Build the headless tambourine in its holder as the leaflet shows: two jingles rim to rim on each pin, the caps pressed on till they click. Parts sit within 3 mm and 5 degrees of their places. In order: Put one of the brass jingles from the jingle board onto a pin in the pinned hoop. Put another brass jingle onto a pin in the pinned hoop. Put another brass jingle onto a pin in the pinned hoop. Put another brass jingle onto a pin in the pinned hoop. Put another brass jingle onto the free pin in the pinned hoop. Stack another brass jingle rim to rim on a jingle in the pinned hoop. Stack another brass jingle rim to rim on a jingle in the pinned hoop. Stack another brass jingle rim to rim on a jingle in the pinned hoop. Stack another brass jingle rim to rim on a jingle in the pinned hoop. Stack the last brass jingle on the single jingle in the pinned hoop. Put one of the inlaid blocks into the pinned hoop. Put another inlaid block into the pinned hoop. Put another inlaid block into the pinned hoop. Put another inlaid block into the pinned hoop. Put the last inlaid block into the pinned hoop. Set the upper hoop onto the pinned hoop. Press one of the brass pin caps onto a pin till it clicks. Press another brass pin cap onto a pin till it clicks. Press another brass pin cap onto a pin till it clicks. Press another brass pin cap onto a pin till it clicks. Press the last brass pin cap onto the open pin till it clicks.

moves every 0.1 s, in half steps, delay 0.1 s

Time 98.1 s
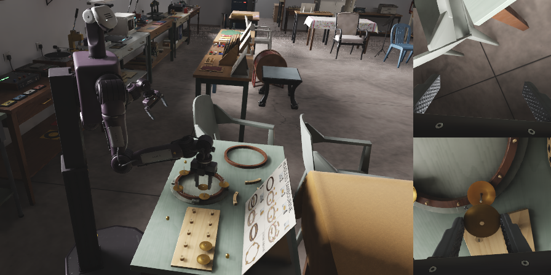C527 R505722557500600500595500468048e417688555 L437699717538588530442547433110e350685649

R503524514
R500522508
R500520502
R498526500
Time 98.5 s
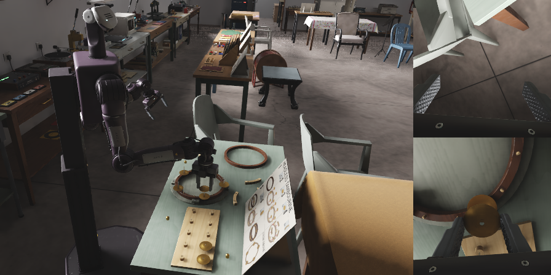C527 R506727561500600500595500468048e417688555 L437699717538588530442547433110e350685649

R498532500
R498534500
R498530498
R498516500
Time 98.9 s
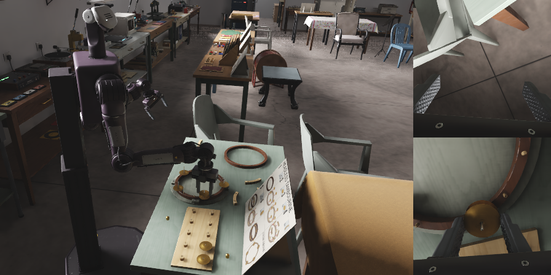C527 R506734561500600500595500468048e416688557 L437699717538588530442547433110e350685648

R498504500
hold
hold
R498498500500500500512
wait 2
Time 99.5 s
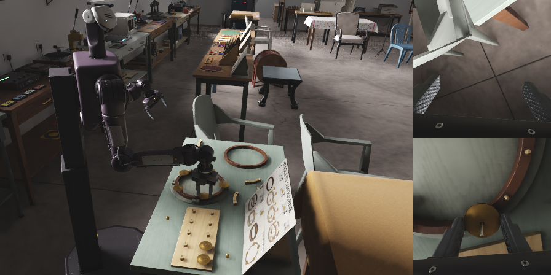C527 R506737560500600500595500468048e416688557 L437699717538588530442547433110e350685648

hold
hold
hold
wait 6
R498480500500500500503
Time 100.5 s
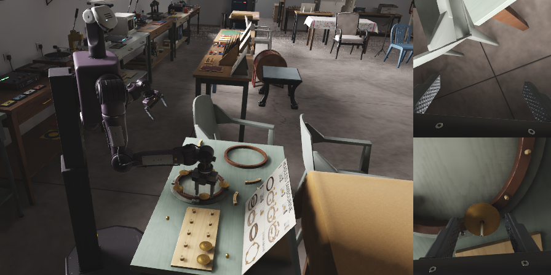C527 R506737560500600500595500468060e416688557 L437699717538588530442547433110e350685649

R498458496
R499440478
R500434456
R502448430
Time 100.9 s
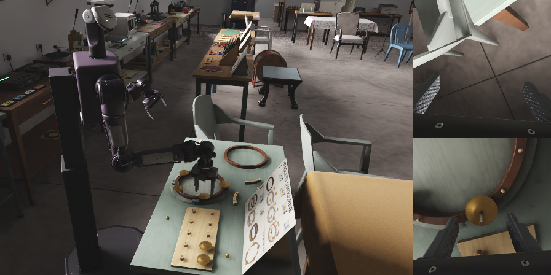C527 R506729558500600500595500468063e417688555 L437699717538588530442547433110e350685649

R503470410
R501486400
R501494396
R502498394
